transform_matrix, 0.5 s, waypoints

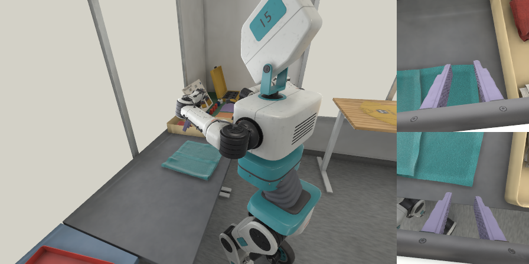R 362 -116 129, 23 19 -96, 46 -89 -7, 44. L 639 22 127, 37 21 -91, 47 -88 -1, 42. Base. Camera -271 631 676, 69 -54 -47, -64 -77 -6
right matrix: 0.860 0.457 0.227 0.362 0.422 -0.887 0.187 -0.116 0.287 -0.065 -0.956 0.129; gripper: 0.044
left matrix: 0.802 0.469 0.369 0.639 0.421 -0.883 0.207 0.022 0.423 -0.011 -0.906 0.127; gripper: 0.042
base: 0.000 0.000 0.000

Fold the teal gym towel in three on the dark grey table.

right matrix: 0.854 0.463 0.236 0.362 0.425 -0.884 0.196 -0.125 0.299 -0.067 -0.952 0.132
left matrix: 0.778 0.470 0.417 0.645 0.411 -0.883 0.227 0.011 0.475 -0.005 -0.880 0.131
